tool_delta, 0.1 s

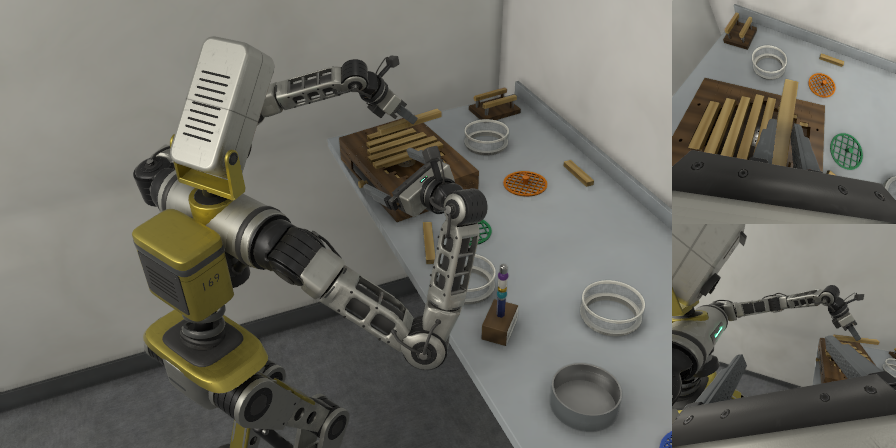R 41 831 1240, -59 12 80, 76 -26 60, 110. L 106 954 1672, 62 73 28, 41 0 -91, 21. Base. Camera 1174, -5 61 79, 100 8 0

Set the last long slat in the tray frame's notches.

R500500500 L474501528500500500479 B500500500
